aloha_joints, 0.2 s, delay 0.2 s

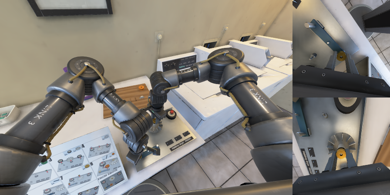R joints 99 13 -110 107 -70 3 61, 471 -94 83, 0 0 -100, 85 53 0, 27. L joints 98 -10 -115 128 -64 -10 -80, 291 16 44, 0 0 -100, -83 56 0, 27. Torso joints 772. Base. Camera 133 -7 612, 72 -6 -69, -9 -100 0
[1.706, -0.176, -2.009, 2.237, -1.120, -0.172, -1.390, 0.25, 1.731, 0.219, -1.925, 1.866, -1.221, 0.055, 1.069, 0.25, 0.772, 0.000, 0.000, 0.000]

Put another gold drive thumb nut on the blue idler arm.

[1.712, -0.178, -2.024, 2.233, -1.103, -0.172, -2.163, 0.19, 1.719, 0.227, -1.916, 1.873, -1.226, 0.041, 1.982, 0.19, 0.772, 0.000, 0.000, 0.000]
